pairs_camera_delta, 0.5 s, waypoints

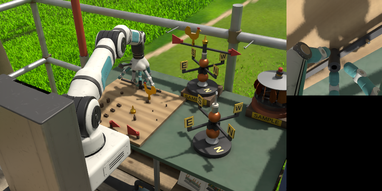R -16 -73 1675, 5 84 54, 57 -47 67, 33, tips 0 -24 147, 112 -37 129, 14 20 147, -15 20 147, -112 -36 129. Base. Camera 901, -5 -84 -54

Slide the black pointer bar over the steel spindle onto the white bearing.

position x=+0 y=+0 z=+0 grip=-20 thumb thumb_x=+0 thumb_y=+12 thumb_z=+0 index index_x=+0 index_y=+0 index_z=+0 middle middle_x=-6 middle_y=-8 middle_z=+0 ring ring_x=+6 ring_y=-9 ring_z=+0 little little_x=+0 little_y=+0 little_z=+0 | base forward=+0 left=+0 turn_left=+0.0
